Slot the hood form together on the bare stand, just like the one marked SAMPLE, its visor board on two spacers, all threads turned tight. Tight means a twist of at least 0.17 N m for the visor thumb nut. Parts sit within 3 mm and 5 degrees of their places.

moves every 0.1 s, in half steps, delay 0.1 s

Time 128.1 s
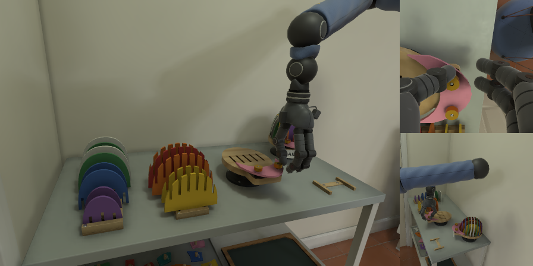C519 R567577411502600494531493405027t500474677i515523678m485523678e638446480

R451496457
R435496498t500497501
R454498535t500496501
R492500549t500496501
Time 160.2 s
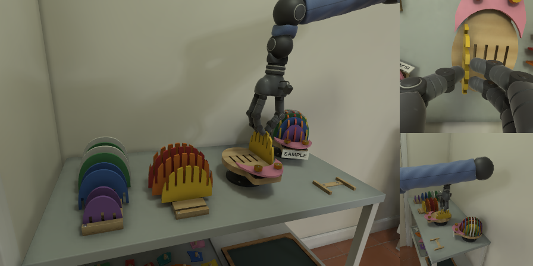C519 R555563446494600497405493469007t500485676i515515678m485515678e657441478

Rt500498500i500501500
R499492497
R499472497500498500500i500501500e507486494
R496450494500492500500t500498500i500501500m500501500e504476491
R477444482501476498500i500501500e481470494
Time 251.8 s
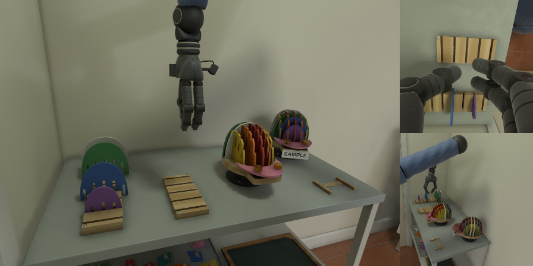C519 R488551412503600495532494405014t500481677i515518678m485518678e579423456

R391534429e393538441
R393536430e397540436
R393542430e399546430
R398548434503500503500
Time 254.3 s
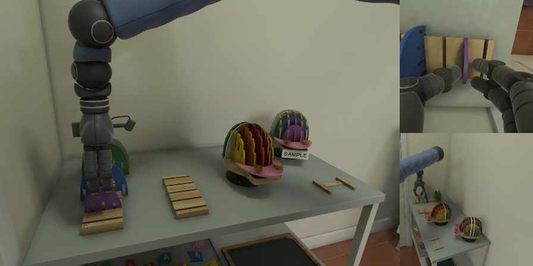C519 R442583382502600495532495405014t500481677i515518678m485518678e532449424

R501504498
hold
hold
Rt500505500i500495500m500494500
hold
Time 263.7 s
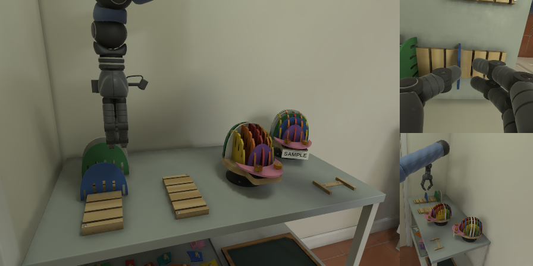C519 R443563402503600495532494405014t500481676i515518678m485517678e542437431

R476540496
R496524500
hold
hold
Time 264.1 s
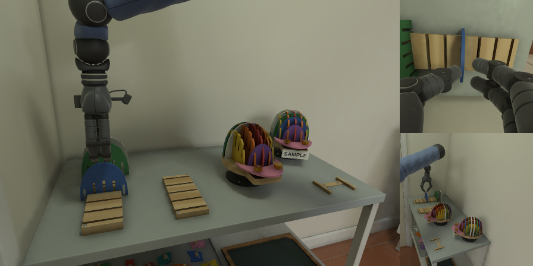C519 R435571401502600495531495405014t500481676i515518678m485517678e535444426

hold
R499498497
hold
hold
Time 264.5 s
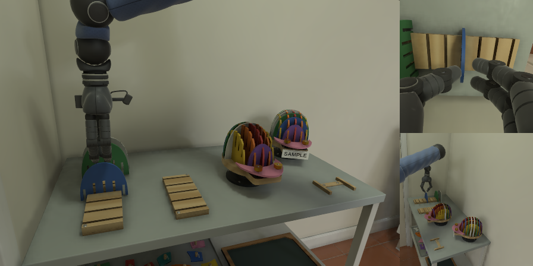C519 R435571401501600495531495405014t500481676i515518678m485517678e535444426

R500498500
hold
R499498497
hold
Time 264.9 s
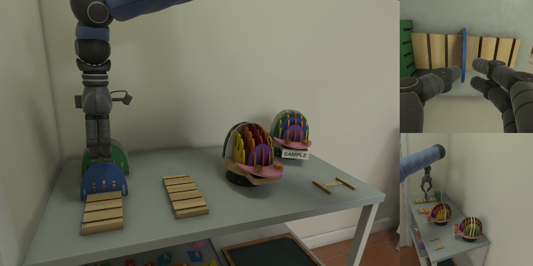C519 R435571401501600496531495405014t500481676i515518678m485517678e535444426

hold
R500506500
R502516501
R500524500
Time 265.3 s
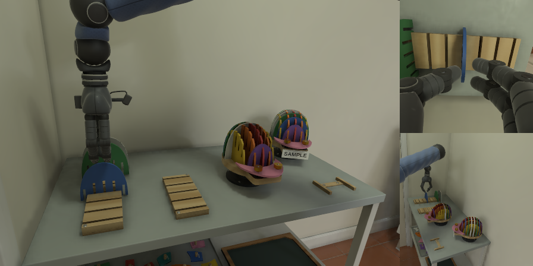C519 R435572401501600496531495405014t500481676i515518678m485517678e535445426

R500526500
R501522498
R502514496
hold
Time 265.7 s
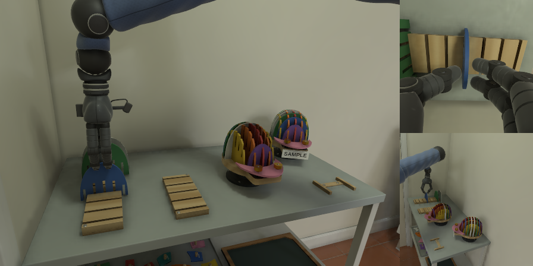C519 R435578402502600495531495405014t500481676i515518678m485517678e534449426

hold
Rt500504500i500496500m500495500
hold
Rt500504500i500495500m500494500
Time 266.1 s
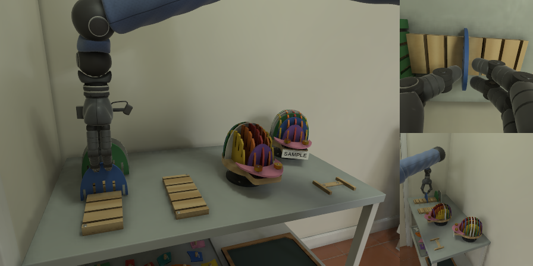C519 R435578402501600496531495405010t500483676i515516678m485516678e534449426

Rt500505500i500495500m500494500
Ri500495500m500494500
Rt500499500i500495500m500499499
Rt500505498i500497499m500495498
Rt500514494i500492496m500489495
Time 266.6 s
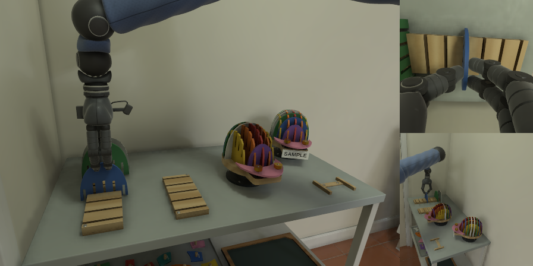C519 R435578402501600496531495405003t500485677i515511679m485511679e534449426

Rt500522489i500486493m500484493
Rt500523488i500484492m500482492
R501496498i500483492m500481491
R501486498
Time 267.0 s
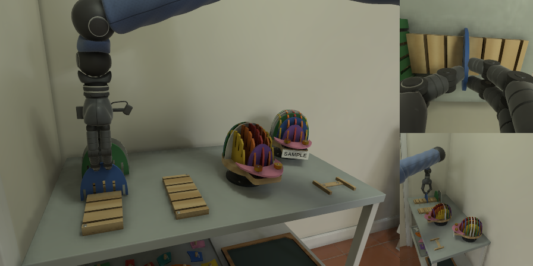C519 R435578402501600495531495405000t500488676i515510678m485510678e534449426

R501474498
R499462497e498480490
R500460496
R502474496
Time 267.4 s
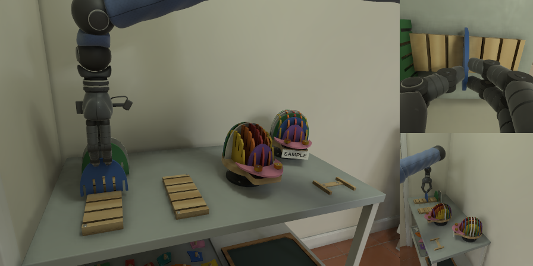C519 R435573402501600496531495405000t500488676i515510678m485510678e535444426

R501490498
hold
hold
R512472498
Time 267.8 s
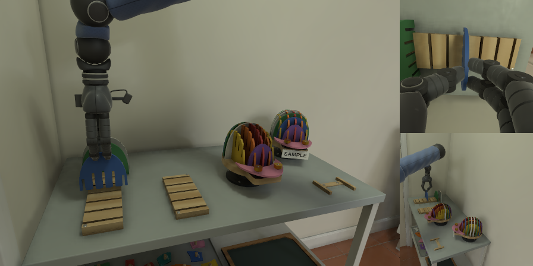C519 R435571402501600496531495405000t500488676i515510678m485510678e535444426

R525446502
R553428510
R581426515
R602426522e581442559
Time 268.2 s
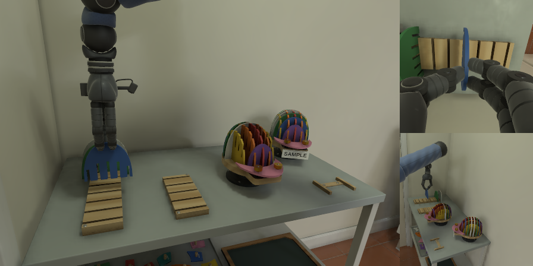C519 R440562403501600496531496405000t500488676i515510678m485510678e541437431

R608432523e588444558
R614438523e595452558
R616442524497498497500e597462557
R616446524e602462552
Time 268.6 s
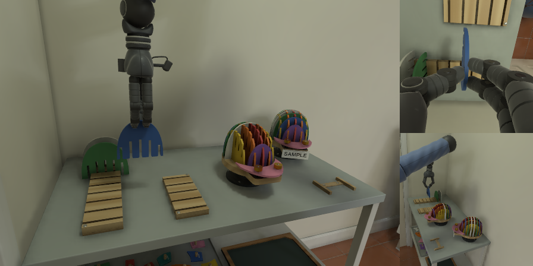C519 R463547409500600496531496405000t500488676i515510678m485510678e562424444

R618448525
R620452524
R622454524
R622458524e614478538
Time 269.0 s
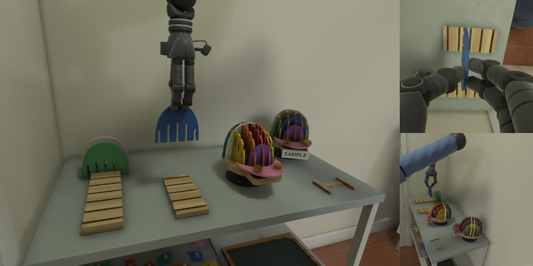C519 R488537415500600495532495405000t500488676i515510678m485510678e586416456

R622462524e617482533
R624466525497500497500e620488530
R626470526e625494528
R625474528e625502523
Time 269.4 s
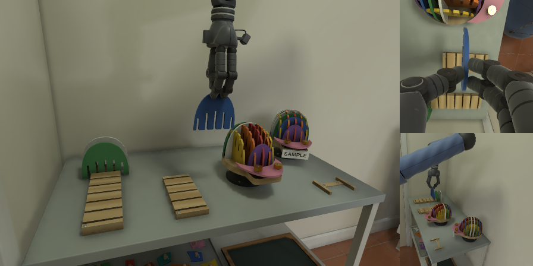C519 R515529421500600495532495405000t500488676i515510678m485510678e612411464

R622484526e622510520
R604500521
R585514515
R551528509
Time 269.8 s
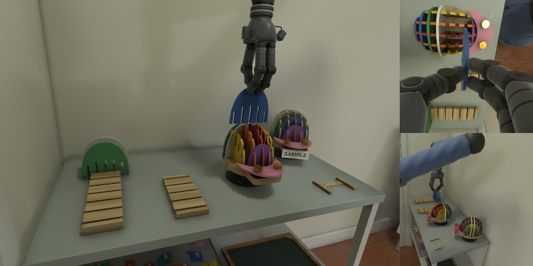C519 R540525427500600494532494405000t500488676i515510678m485510678e639413468

R523534503499498497500
R505524498
hold
hold
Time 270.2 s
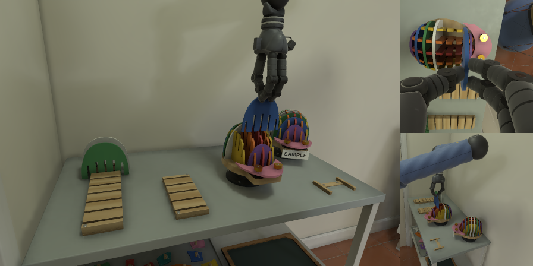C519 R547532429501600493533493406000t500488676i515510678m485510678e644418471

hold
hold
R501504498
R500514500
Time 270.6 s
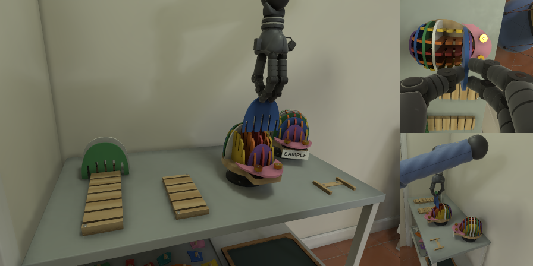C519 R547532429502600493533493406000t500488676i515510678m485510678e644418471

R500530500e495516507
R501544498e492522509
R500550496e490528513
R500548496e491528511
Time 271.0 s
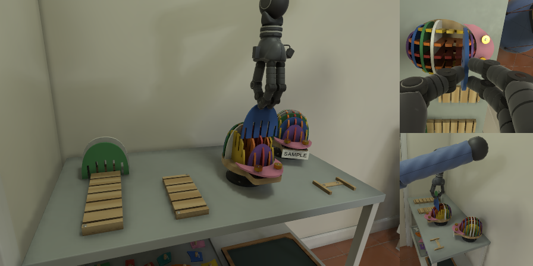C519 R547538429502600493533493406000t500488676i515510678m485510678e642420472

R502538496500500500500e493526510
R502528496
R501522498
R501526498
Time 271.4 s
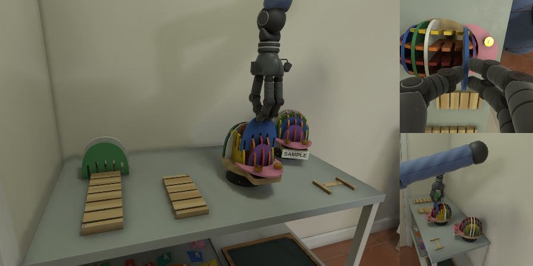C519 R547547429502600493533493406000t500488676i515510678m485510678e640425474

R499520497
R499514497t500516492i500487494m500486494
R500508496t500506498i500496498m500495498
Rt500499500i500501500m500501500
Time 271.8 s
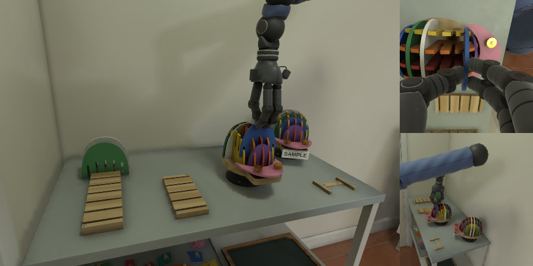C519 R547552429502600493533493406000t500488676i515510678m485510678e639428475

Rt500498500i500502500m500502500
R501494498t500497500i500503500m500503500
Rt500497500i500503500m500503500
hold
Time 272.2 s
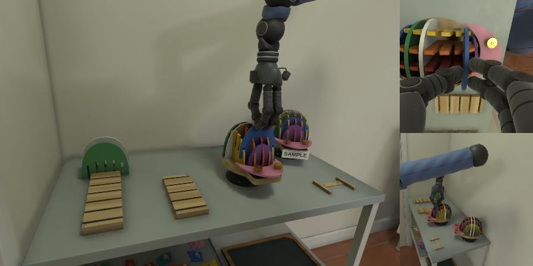C519 R547553429502600493533493406005t500485676i515513678m485512678e639428475

Ri500502500m500503500
hold
Ri500501500
R500494496i500501500
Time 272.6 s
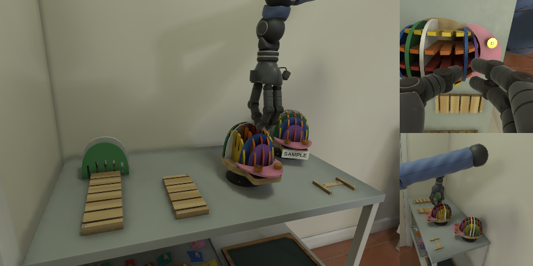C519 R547553429502600493533493406011t500483677i515516678m485516678e639428475

R497478497
R491462496t500498500i500502500m500501500e503480493
R464460498e479474489
R433468499i500501500m500501500
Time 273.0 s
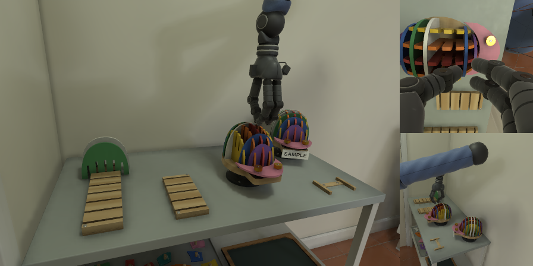C519 R545548429502600493533493406012t500482677i515517678m485517678e639426474

R398480500
R376488501502502501500
R367494501502502501500e384494476
R367498499e382496471
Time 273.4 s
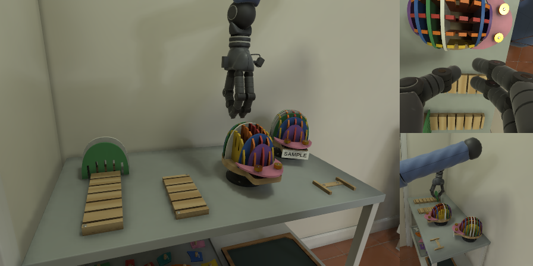C519 R522544430502600493532493406014t500481677i515518678m485517678e621422471

R367502499e383502467
R365506501
R366510503503500503500
R367512501
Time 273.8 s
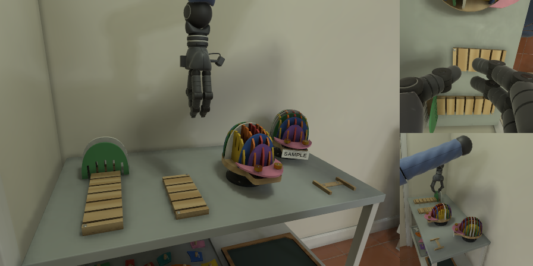C519 R493546430503600493532493406014t500481677i515518678m485517678e594422463

R367514501504502502500
R367516501e382528440
R368520502e386532436
R368524502503500503500e386542431
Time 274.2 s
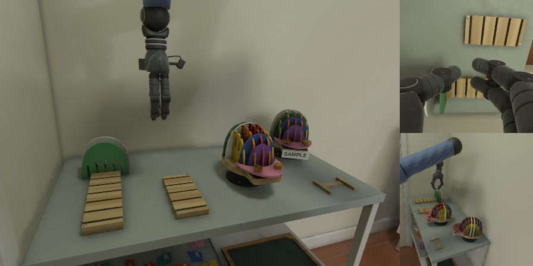C519 R465549431503600494531493405014t500481677i515518678m485517678e569427451

R368530502e384550421
R373538502
R384546502505500504500
R403552502
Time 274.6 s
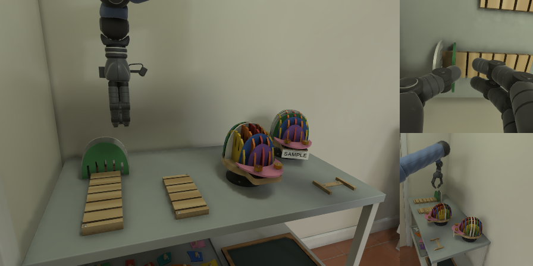C519 R436557431503600494531493405014t500481677i515518678m485517678e544436434

R441552501
R474548500
R497526503
R502508501
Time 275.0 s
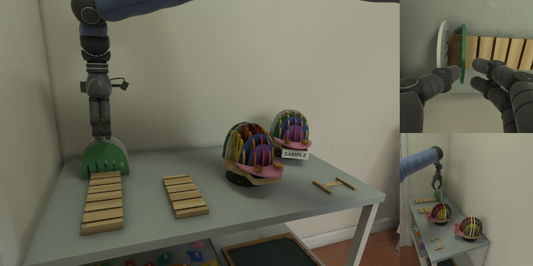C519 R425568431502600495531494405014t500481677i515518678m485517678e531449422

hold
hold
R499508497
R500518500
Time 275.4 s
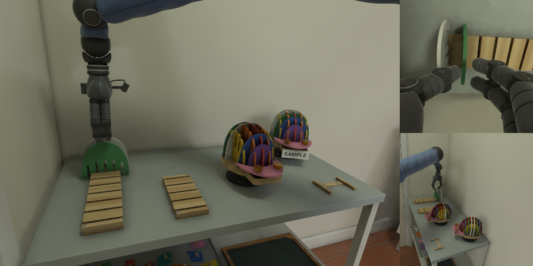C519 R425568432501600496531495405014t500481677i515518678m485517678e531449423

R502526501
R502526501502502501500
R501520498
R500512496
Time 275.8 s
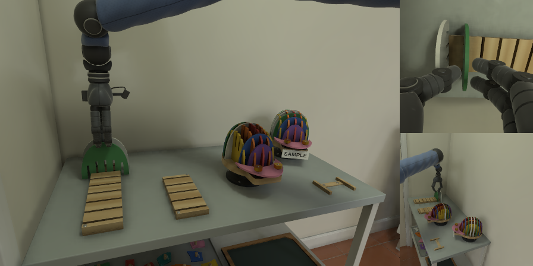C519 R425574432501600496531496405014t500481677i515518678m485517678e531453423

R502504496500500500500
hold
hold
Rt500504500i500496500m500495500
Rt500505500i500495500m500494500
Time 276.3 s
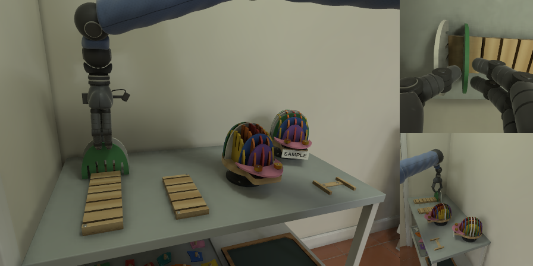C519 R425576432501600496531496405014t500481677i515518678m485517678e530454423

Rt500505500i500495500m500494500
Rt500505500i500495500m500494500
Rt500505500i500495500m500497500
Rt500499500i500495500m500499499
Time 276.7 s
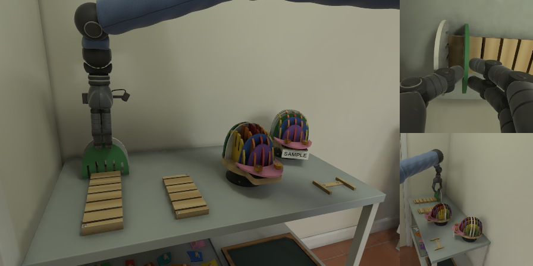C519 R425576432501600496531496405004t500486677i515512678m485512679e530454423

Rt500505497i500496498m500494497
Rt500514493i500490495m500487494
Rt500523489i500486493m500483493
Rt500524488i500484492m500482492
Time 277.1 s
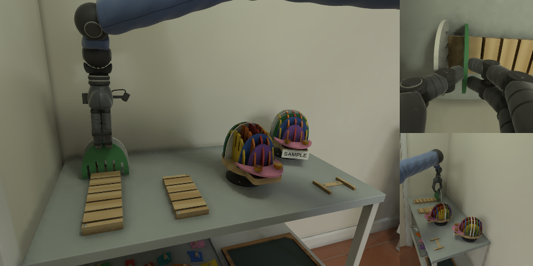C519 R425576432501600496531496405001t500487676i515510678m485510678e530454423

R502494496
R501484498t500522489
R501474498
R502464496
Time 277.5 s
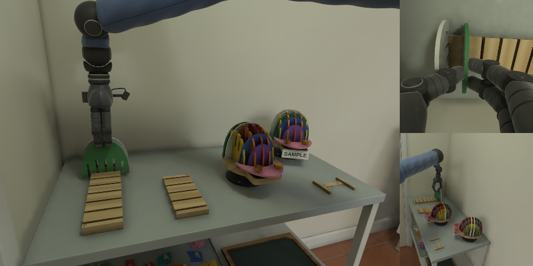C519 R425574432501600496531496405000t500487676i515510678m485510678e531454423

R502460496
R502472496
hold
hold
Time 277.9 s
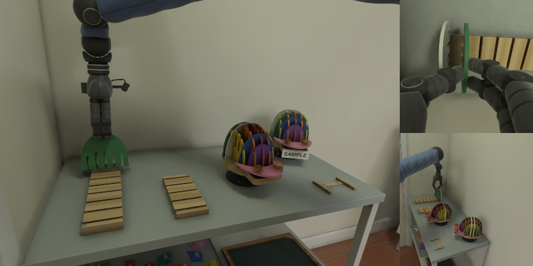C519 R425568432501600496531496405000t500487676i515510678m485510678e531449423

hold
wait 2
R502496496
R502496494
hold
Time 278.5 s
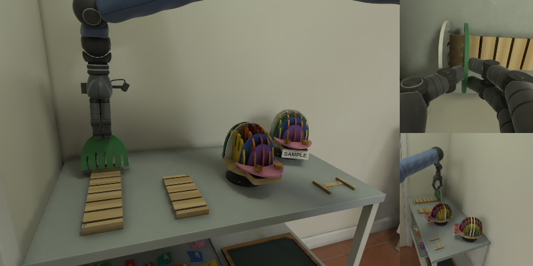C519 R425568432501600496531496405000t500487676i515510678m485510678e531449423

hold
hold
R510470498
R525442498
R557422499e547438538
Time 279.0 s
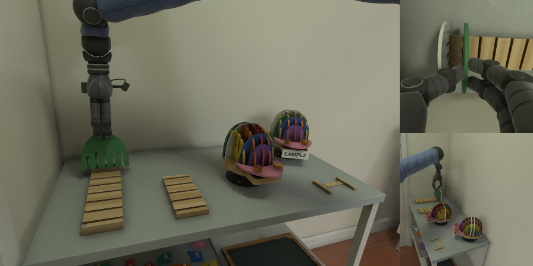C519 R426566432501600496531496405000t500487676i515510678m485510678e532448424

R588420499e573428558
R607422500e591430567
R616432500
R621438498
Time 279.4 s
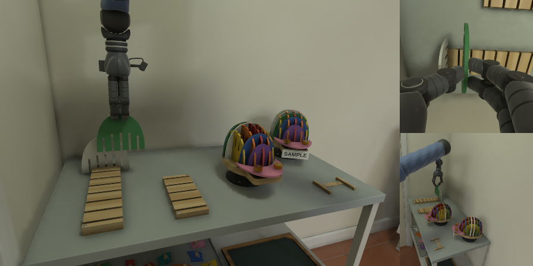C519 R442550432500600497531497405000t500487676i515510678m485510678e549431437

R623442498
R625446497e605458554
R626452500497498497500e606462548
R627454498e607468544
